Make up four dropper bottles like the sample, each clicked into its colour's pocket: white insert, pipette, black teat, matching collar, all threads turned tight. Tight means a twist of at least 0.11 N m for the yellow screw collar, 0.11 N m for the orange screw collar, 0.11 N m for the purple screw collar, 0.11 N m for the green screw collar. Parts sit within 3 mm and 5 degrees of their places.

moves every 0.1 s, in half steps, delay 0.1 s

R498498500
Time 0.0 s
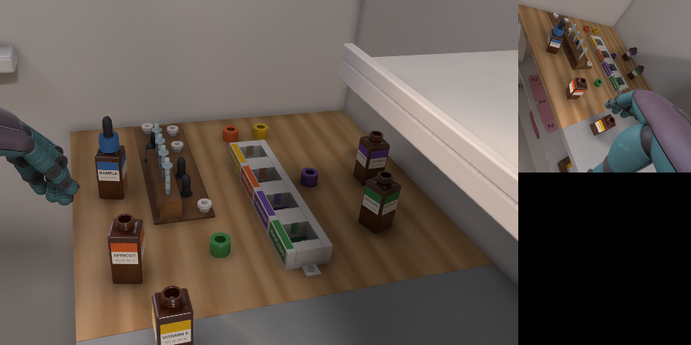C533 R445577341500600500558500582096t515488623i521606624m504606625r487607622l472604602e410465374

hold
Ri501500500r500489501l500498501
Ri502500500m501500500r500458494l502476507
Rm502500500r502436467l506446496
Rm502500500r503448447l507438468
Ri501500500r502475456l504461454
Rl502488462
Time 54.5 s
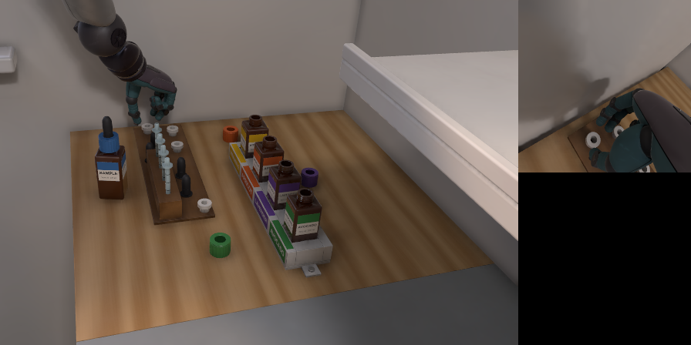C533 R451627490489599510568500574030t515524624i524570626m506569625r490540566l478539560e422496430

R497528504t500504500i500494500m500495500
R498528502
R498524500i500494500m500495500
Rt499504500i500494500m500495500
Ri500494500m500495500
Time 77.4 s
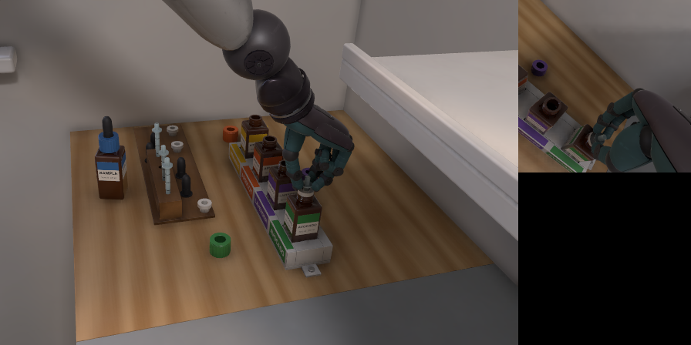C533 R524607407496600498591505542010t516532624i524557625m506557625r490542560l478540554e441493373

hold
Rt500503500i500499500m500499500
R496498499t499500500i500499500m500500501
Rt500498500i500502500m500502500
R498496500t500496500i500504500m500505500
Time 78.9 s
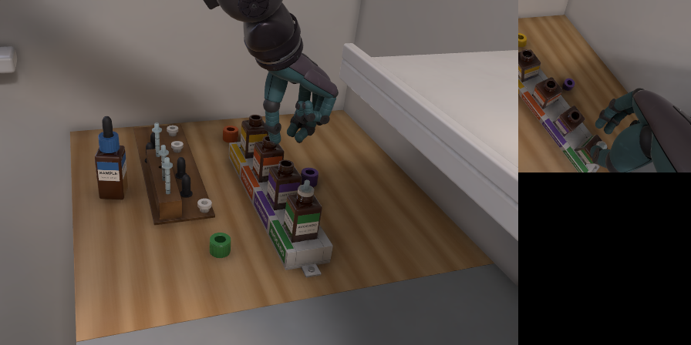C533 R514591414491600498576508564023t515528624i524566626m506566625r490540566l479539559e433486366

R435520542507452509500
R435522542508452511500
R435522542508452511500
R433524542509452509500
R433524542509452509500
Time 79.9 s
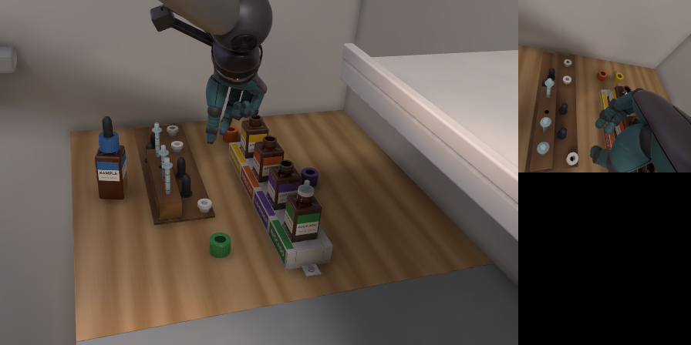C533 R488602431479598499519505598023t515528624i524566626m506566625r490540566l479539559e442500355

R446590534509462507500
R460598524507472505500
R475586514
R487564506
R493536503502498500500
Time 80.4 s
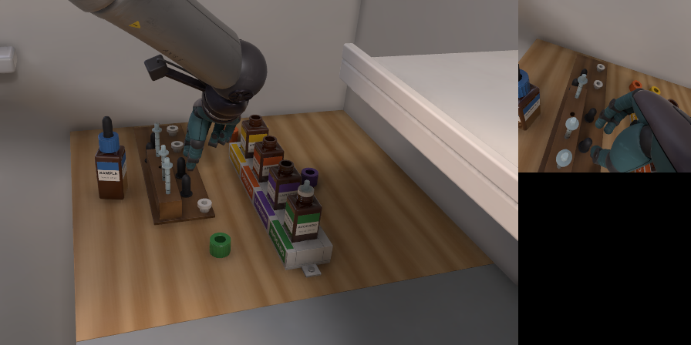C533 R479619437475597499496501600023t515528624i524566626m506566625r490540566l479539559e451515356

hold
hold
hold
hold
R492504499
R488512498
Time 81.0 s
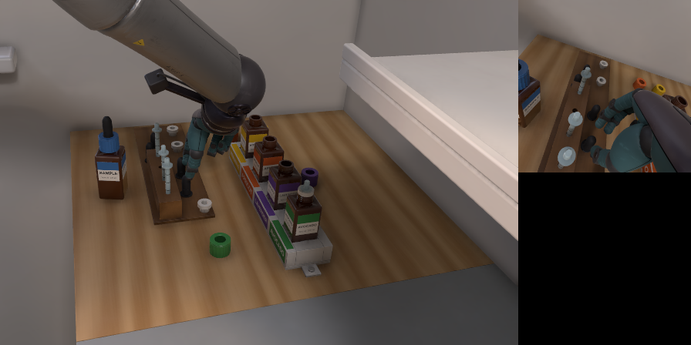C533 R479622438475597499496500600023t515528624i524566626m506566625r490540566l479539559e453519356

R486524498
R486534498t500505500i500495500m500495500
R490534498
R492528497t500505500i500494500m500495500
R496518497t500505500i500494500m500495500
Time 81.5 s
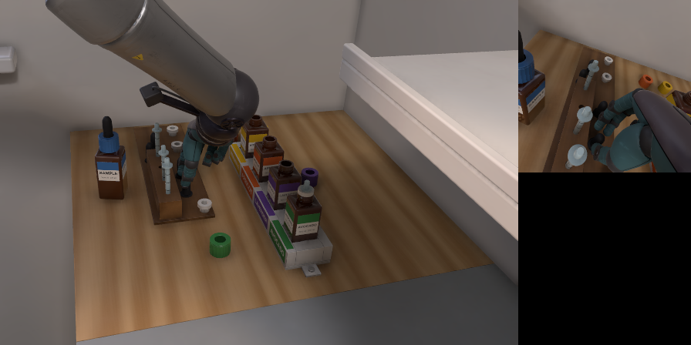C533 R477628438475597499496500600015t515532624i524562626m506562625r490540566l479539559e454522356

Rt500504500i500494500m500495500
R498502500t500505500i500494500m500495500
Rt500503499i499498499m500499499
Rt501507497i499498498m500498498r500500498l500500499
Rr500500497l501500497
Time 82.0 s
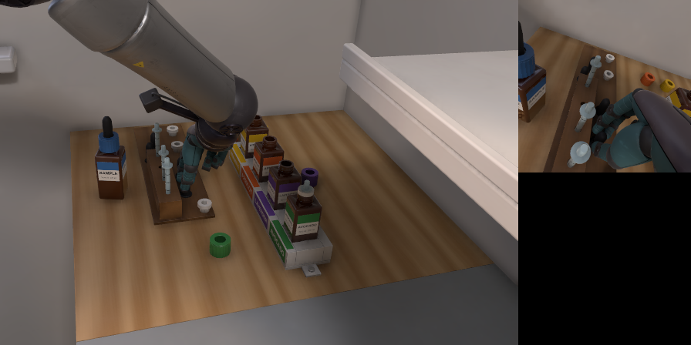C533 R477629437475597499496500600009t515534625i524557626m507558625r490540566l479539559e455523356

hold
Ri499497499r500500497
Rt500505499r500500497l500501498
hold
hold
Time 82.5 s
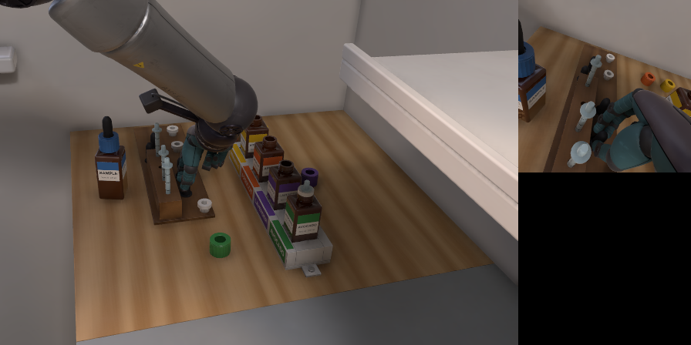C533 R477629437475597499496500600008t516534624i524557625m507559625r490540561l479539555e455523356

R498486500r499501498l500501498
R498470498e491482493
R503438496500504498500e482460487
R510412489498508498500e470440483
R523392481498520498500
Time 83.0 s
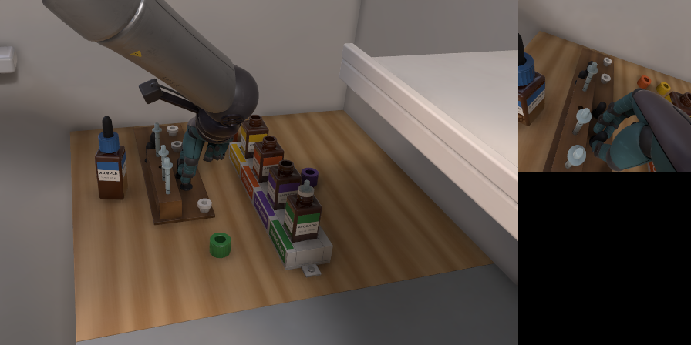C533 R477624437475597499497500600008t515534624i524557625m507559625r490541559l478541553e453521355

R539386472499530496500
R551396461499540496500
R560410457499546496500
R562428455501548496500
R564440455501550496500
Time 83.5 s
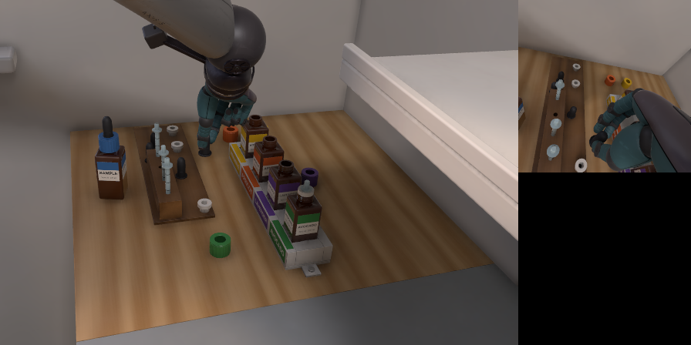C533 R486604431478598504520501598008t515534624i524557625m507559625r490541559l478541553e444505351

R564448453501550496500
R564450453500550498500
R564452453500548498500t499506499
R564452455502548498500
R566452454502548498500
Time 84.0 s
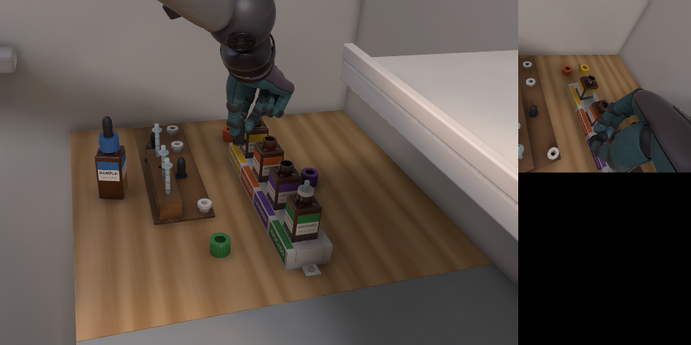C533 R500593422482598511552500585008t515534624i524557625m507559625r490541559l478541553e437496349

R564450453502550498500
R564452453502550500500
R564458455502550500500
R564474455504550503500
R561494457504548503500
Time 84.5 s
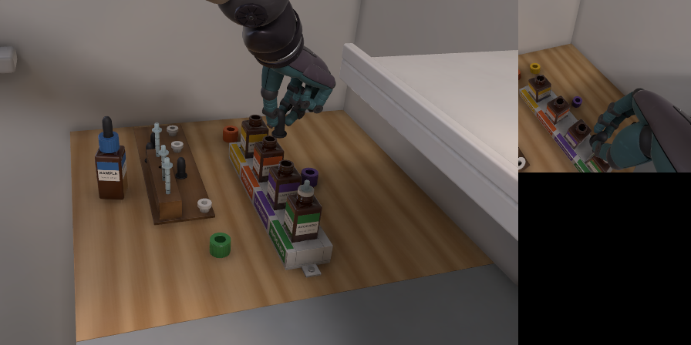C533 R513584413487598518578499563008t515535625i524557625m507559625r490541559l478541553e432490352

R552528464504540503500
R541558470502530502500
R523568481502520500500
R512556490
R503534496
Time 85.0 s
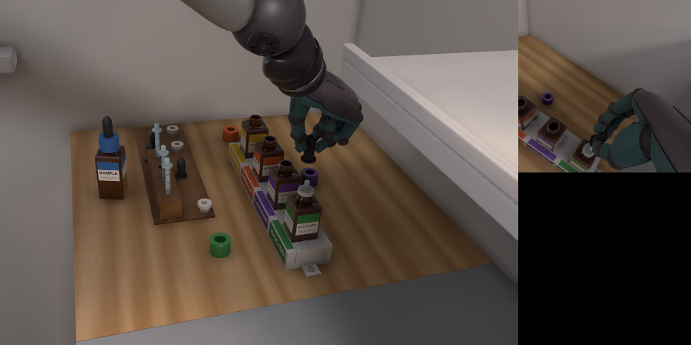C533 R523592407490597523590499543008t515535625i524557625m507559625r490541559l478541553e436492354

hold
hold
hold
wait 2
R498502502498500502500
R498506502493500503500
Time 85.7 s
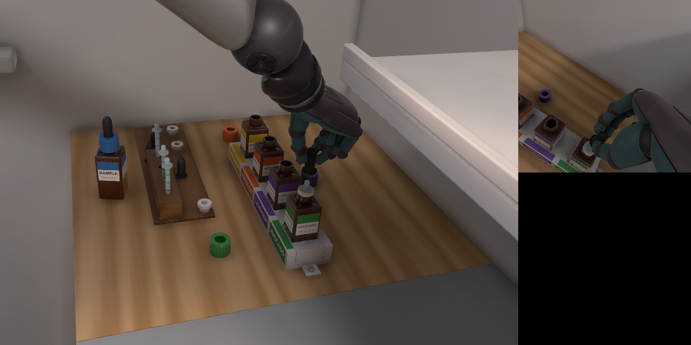C533 R523595407491597523591499542008t515535625i524557625m507559625r490541559l478541553e437495354

R500510502491500505500t500506498i500498500
R500512502491500505500
R498514502493500503500
R498514500
R498516500
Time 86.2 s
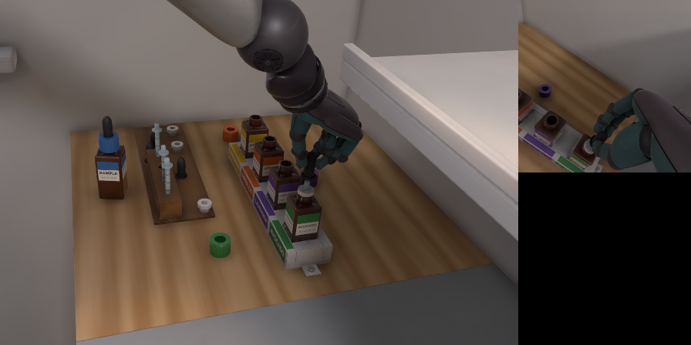C533 R523597407488598518591503542008t515535624i524558626m507559625r490541559l478541553e439494358

R498516500
R496518499
R496518499
hold
R498506500500500500500
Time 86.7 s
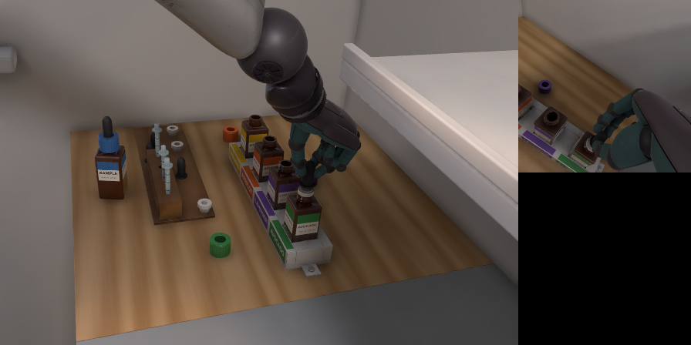C533 R523601407488598518591504542008t515535624i524558626m507559625r490541559l478541553e440496358

R498500500
hold
hold
Rt500503499i500499499m500499499
R496496499t500500501i500499500m500499500
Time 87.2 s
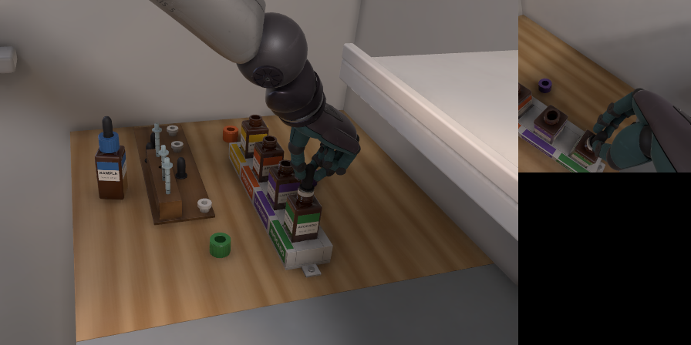C533 R523602407488598518591504542008t515535624i524558626m507559625r490541559l478541553e441497358

Rt500498500i500502500m500502500
Rt500496500i500505500m500504500
Rt500492499i500511500m500509500r500500502l500500501
R498496500t500493500i500509500m500507500l501498503
R498488500t500496500i500505500m500503500
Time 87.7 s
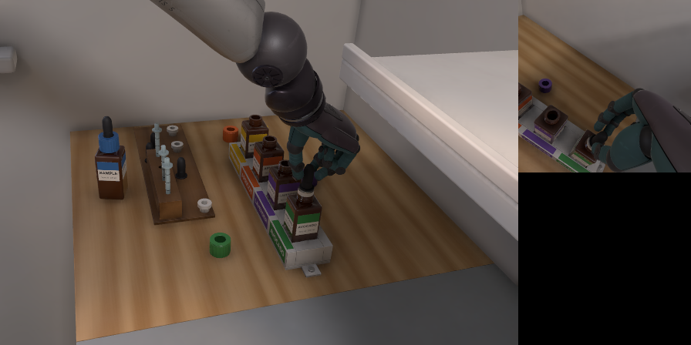C533 R523602407488598518591504542017t515531624i524562626m507564625r490541559l478541553e441497358

R498474500t500496500i500504500m500504500r500500502l501499503
R492448499t500492500i500508500m500508500r500500502l500500502
R482428499498500498500r500500502l500500502
R452436494493500495500r500500502l500500502
R422462492487500492500r500500502
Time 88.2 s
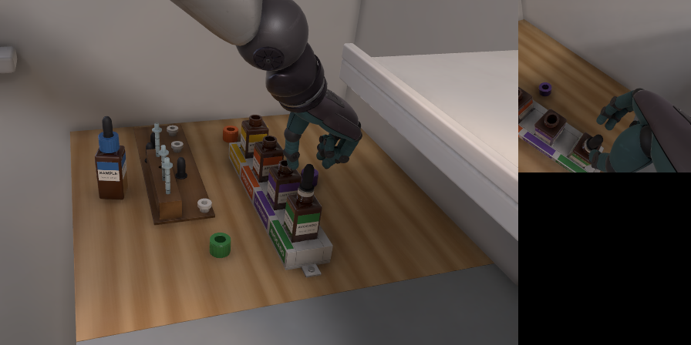C533 R523596407488598517591504542038t514521624i524574626m507574625r490541563l479539558e438493359

R401508488483500489500r500500502
R394546489483498489500l500500501
R399576488483498489500r500499501
R407594489485498490500
R418606491487500490500
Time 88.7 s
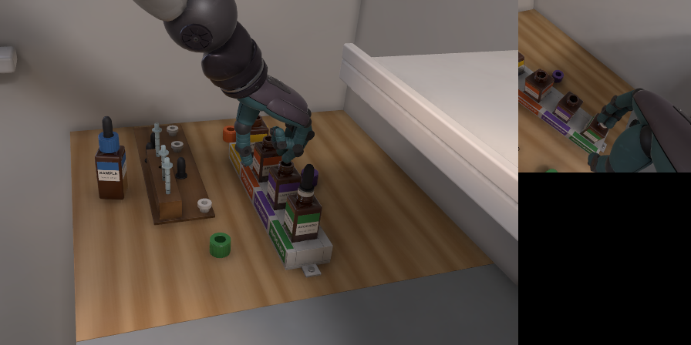C533 R506597405495600508591502542042t514519624i524576626m507575625r490541565l478539559e428483362

R432614493489500492500l501500500
R450612494
R468604495494500497500
R482582497
R490558498
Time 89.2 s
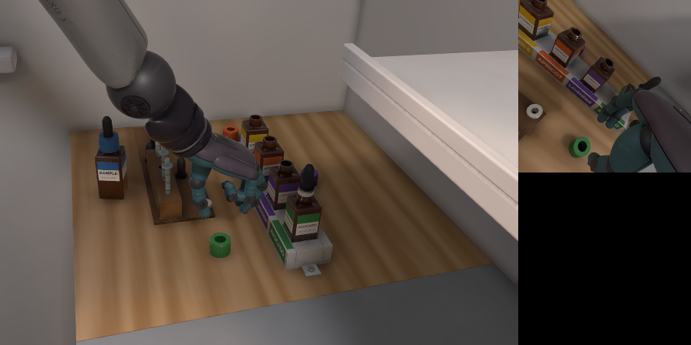C533 R494619403499600501591500542042t514519624i524576626m507575625r490540566l479539560e436490362

hold
R496514499
hold
R498500500
hold
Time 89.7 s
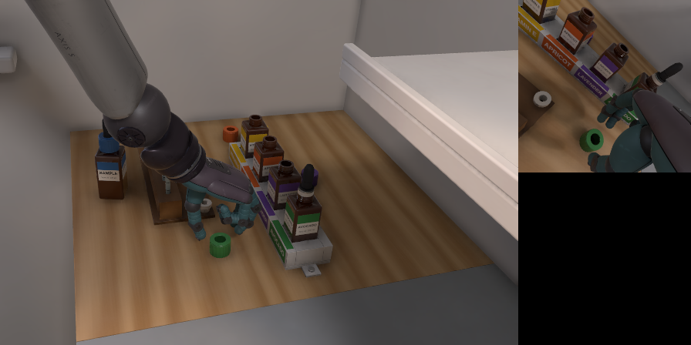C533 R493627403500600500591500542042t514519624i524576626m507575625r490540566l479539560e441496362

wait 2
R498504500
R498510500
R500522500
R500530500t501505500i499494500m500495500
R500532500
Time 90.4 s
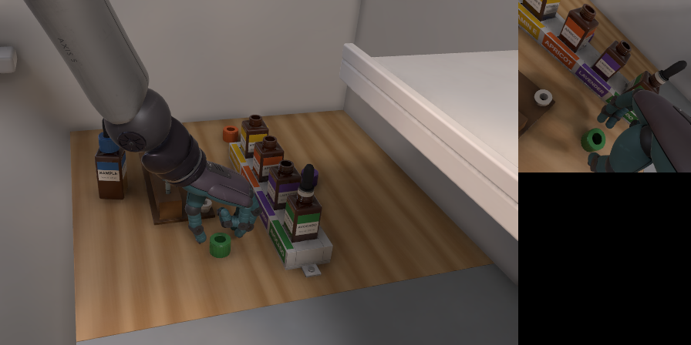C533 R493629403500600500591500542042t514519624i524576626m507575625r490540566l479539560e442497362

R498526500t500505500i500494500
Rt500504500i500494500m500495500
Rt500504500i500494500m500495500
Rt500504500i500494500
Rt500500499i500499500m500495500
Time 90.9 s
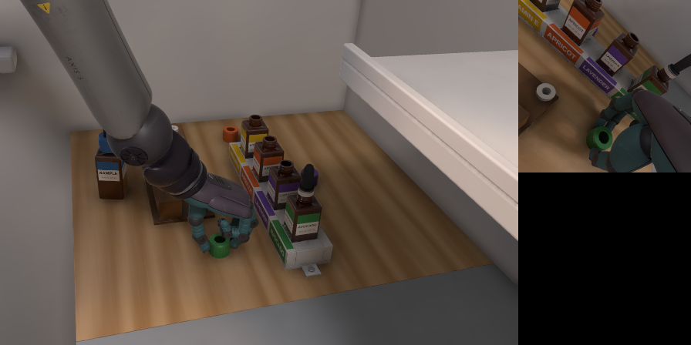C533 R493633403500600500591500542028t515524625i524566626m507567625r490540566l479539560e445501362

Rt500505499i500497499m499499500
R498500500t501509498i499496498m499498499r500500497l500500498
hold
Rt501509498i499496499m500497499r500500497l501500497
Rr500500497l501501497
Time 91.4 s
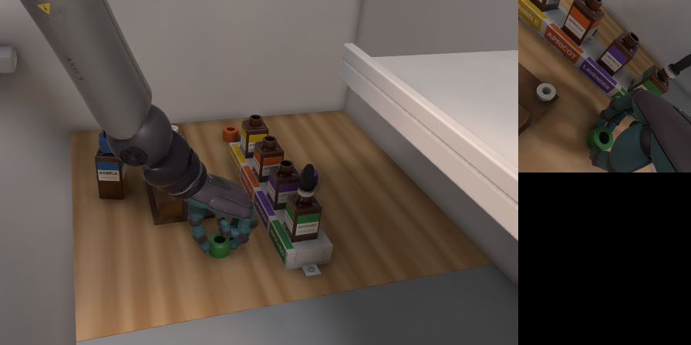C533 R493633403500600500591500542026t515525624i524566625m506567625r490540563l479539558e445501362

Ri500495499
Rr500500497l500500498
Rr500501497l500500498
hold
hold
R498500500i499495499r500501499l500501499
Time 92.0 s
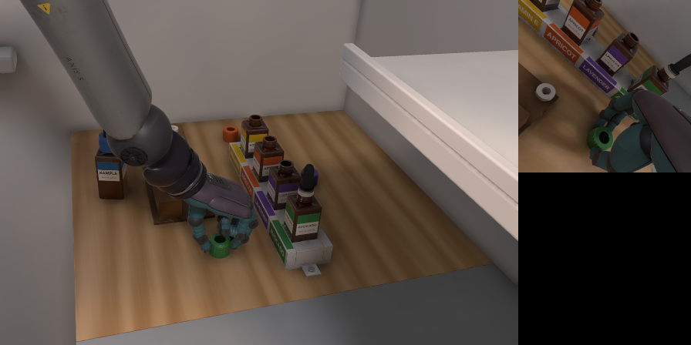C533 R493633403500600500591500542026t515525624i524566626m506567625r490541559l479540553e445501362

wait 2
R498486500
R500470500
R504436501500498500500
R508406501500496500500
R520380503500494500500
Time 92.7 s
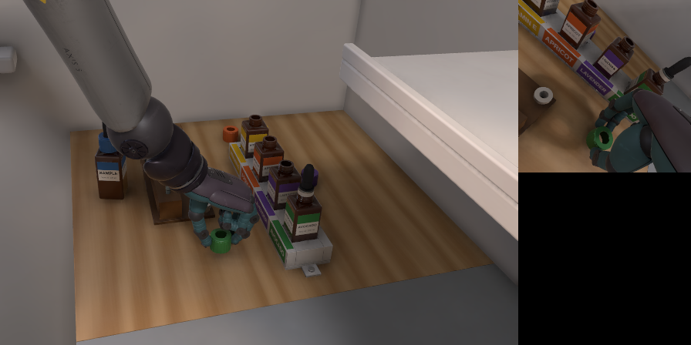C533 R493629403500600500591500542026t515525624i524565626m506567625r490541558l478541553e443498362

R534368505500490500500
R551366508500486500500
R567368509500482500500
R579372511500480500500
R587378512500478502500
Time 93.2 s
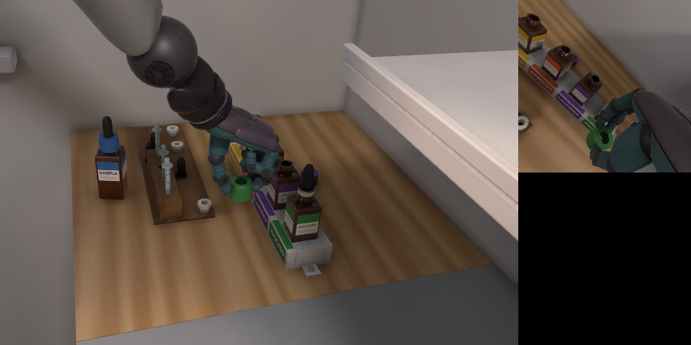C533 R501605404500600500588500548026t515525624i524565626m506567625r490541558l478541553e430484362

R595394515500476502500
R597420513500476502500
R579482511500480500500
R553540508500486500500
R526568504
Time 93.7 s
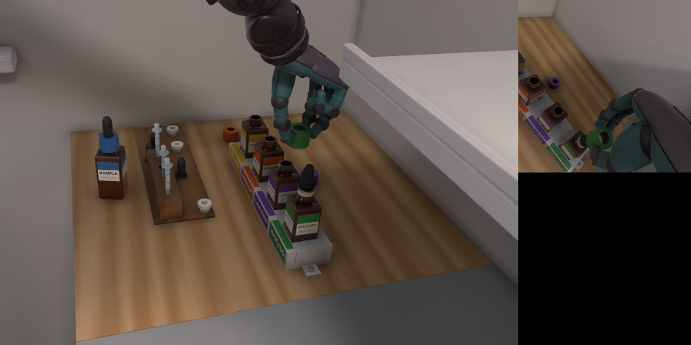C533 R520586407499600499579501561026t515525624i524565626m506567625r490541558l478541553e431486360

R510562502
R500536500
hold
R496504499
hold
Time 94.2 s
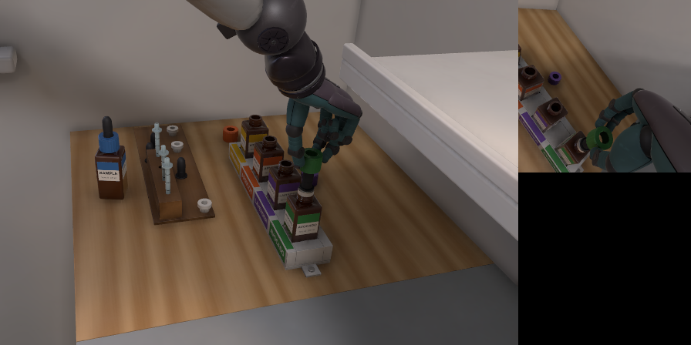C533 R523596407499600499577502564026t515525624i524565626m506567625r490541558l478541553e438494358

hold
hold
R496502499
R496508499502500498500
R496512499
R496514499
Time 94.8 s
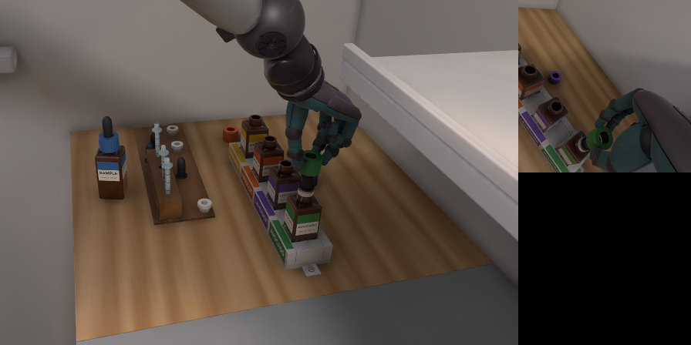C533 R523597407499600500577501564026t515525624i524565626m506567625r490541558l478541553e439494358

R498514500
R498514500
R498520500
R496528499
R496534499
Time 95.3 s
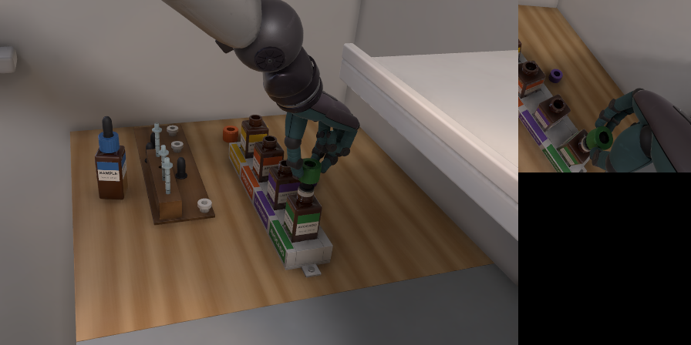C533 R523601407499600500577500564026t515525624i524565626m506567625r490541558l478541553e440496357

R496536499
R498530500
R498520500
hold
R496504499
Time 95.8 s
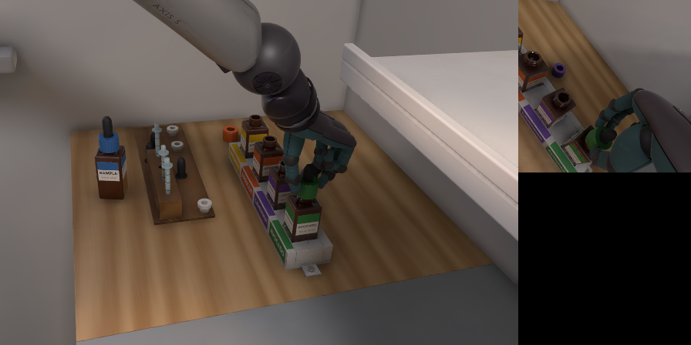C533 R523607407499600500577500564026t515525624i524565626m506566625r490541558l478541553e443500357

hold
hold
R496502499500530500500t501509498i499494498m500496498r500501499
R496504499498560500500t502514497i498492498m500494497l500501499
R496504499498586500500t502515497m500493497
R496502499498594500500r499501499l500501499
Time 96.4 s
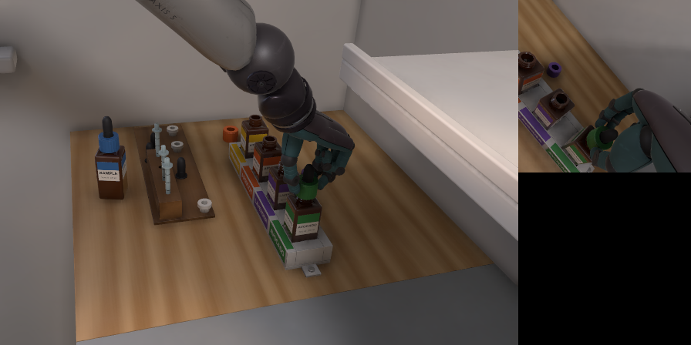C533 R523607407499600500584500554025t515526624i524565625m506566624r490542557l478541553e442497363

R496502497500594500500i499492498l500500499e460476727
R498500498498592500500e454504726
R496502497498596500500
R497500495498604500500e442564728
R496500497498612498500
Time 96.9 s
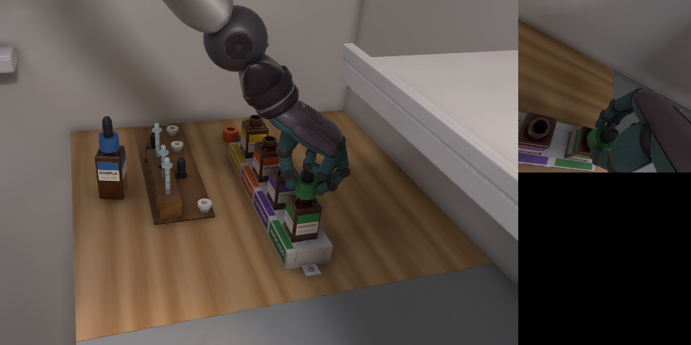C533 R523608407498600501600502494024t515526624i524565625m507566624r489543557l478542551e435492405

R498498498496626497500e450622690
R498498500496638497500
R498498500496646499500
R498498502496650499500
R496500501496652499500
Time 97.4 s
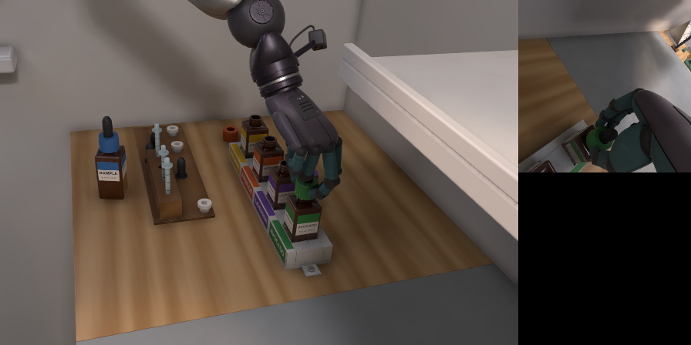C533 R524607407499600501561502421025t515526624i524565625m507566624r489543557l478542551e428513439

R496500501498644500500t501511498i499494499m500495499r500500499
R494500501498604500500t501504499i500498499m500498499
Rt501498500i500501500m500501500r500500501
R496500501500520502500t501496500i500503500m500503500r500500501
R496498499500496502500t501495500i500505500m500504500
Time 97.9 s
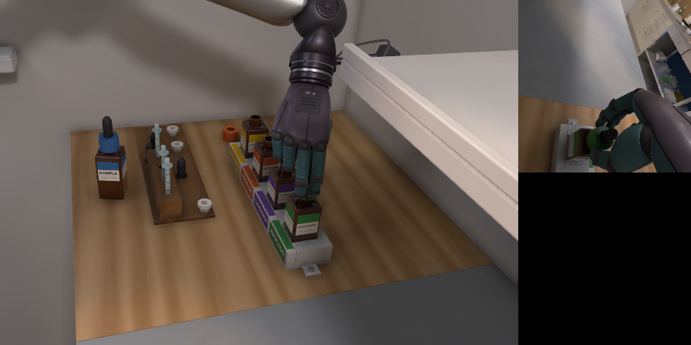C533 R524607407501600500482500402027t515525624i524566626m507567625r490543556l478542551e440532436

R498498500500452502500t500495500i500508500m500506500r500500502l501499504
R498498500500408500500t500497500m500504500r500497504l500499503
R496498499500374500500t500499500i500503500r500499504l501498506
R494496499500358500500l500500503
R494496499500354500500r500500502l500500503
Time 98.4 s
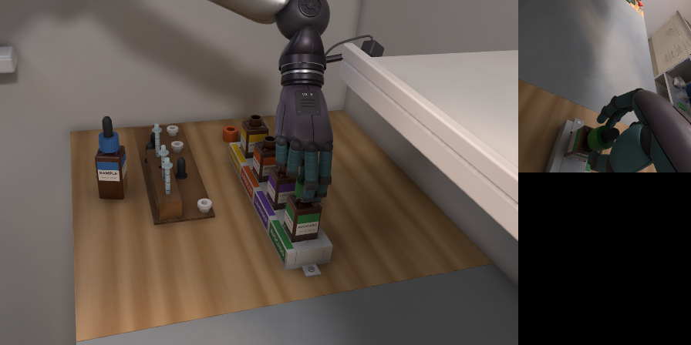C533 R524608407500600501518501402039t515520624i524574626m507573625r490541560l478540555e433525441

R496498497500352498500r500500502l500500502
R496500497500360498500
R496500499501368496500r500500502
R498496502501380496500r500500502l501500501
R500492502501392496500
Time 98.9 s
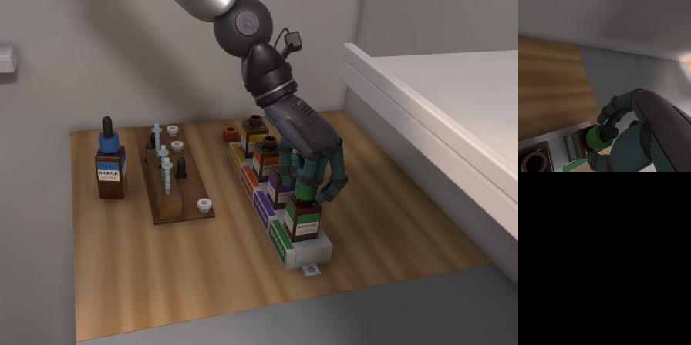C533 R523609407498600500591502459039t515520624i524574626m507573625r490541563l478540558e431500426

R502488502501400496500e549458271
R502488502503404496500r500499501l500499501e543488268
R502488500503404496500e537518269
R502488500505402497500r500499501e532546274
R503486496505412497500t500505500i500494500m500496500
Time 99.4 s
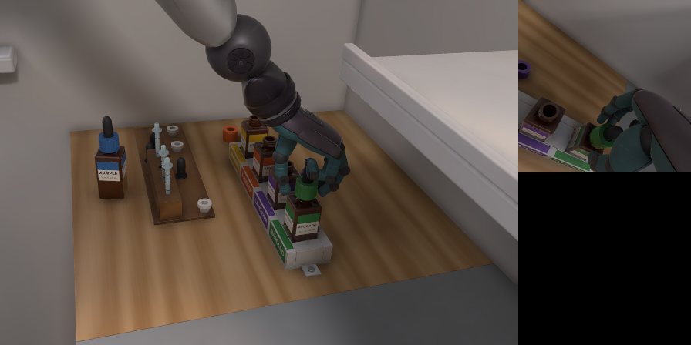C533 R523609407498600498596502528039t515520624i524574626m507573625r490540565l478539560e440492383

R505486497505440497500
Rt500505500i500494500m500496500
R500494498502490498500t500504500i500494500m500496500
Rt500504500i500494500m500496500
Rt500499500i500494500m500496501
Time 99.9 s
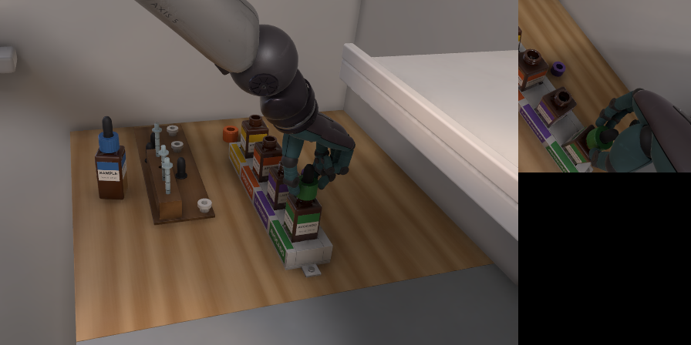C533 R523608407500600499578501563028t515524625i524567626m507569625r490540566l478539560e443499359

Rt500501499i499497499m499500500
Rt500507498i499496498m499499499r500500499l501501499
R496498499500502500500t500514497i499494498m500497498r500500497l501500497
R496500499500524500500m500496498l501501497
R496500499500554500500t500511498r500500497
R496500499500580500500r500500497l501501497
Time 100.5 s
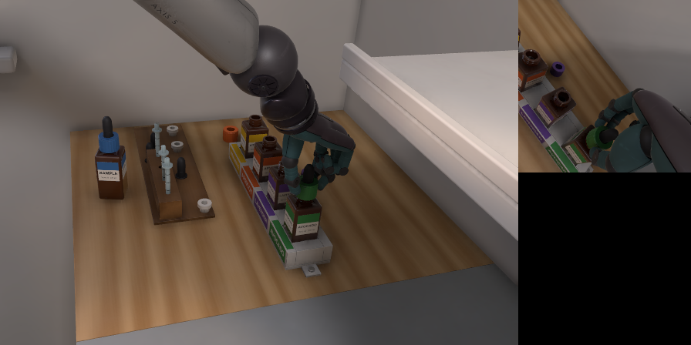C533 R523608407500600500579500561025t515526624i525565626m506566625r490540564l479539558e443499360

R496500499498592500500t502511498i498493498m500496499e469452706
R498500498498594500500t503512497i498492498m500495499r500500497
R498498498498594500500t503513497i498491498m500494499r500501497l500500498
R498498498498598498500m500494498l500500498e444534736
R498498498498606498500t503514497i498491497r500501497l500500498
